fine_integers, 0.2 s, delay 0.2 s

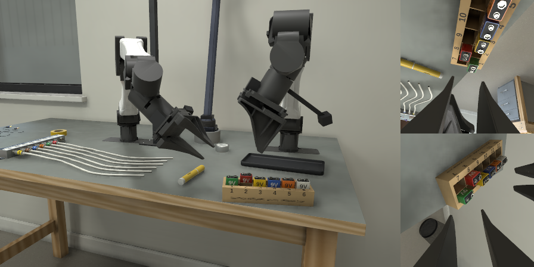R 486 98 898, 17 77 -62, -8 64 76, 34. L 488 222 916, 7 -49 -87, 99 13 0, 32. Camera 1132 241 1074, -95 -23 -21, -23 97 0
48580,9846,89838,-55,26697,12604,3365,48810,22163,91575,17873,20423,-4647,3209

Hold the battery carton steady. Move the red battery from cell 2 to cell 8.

done
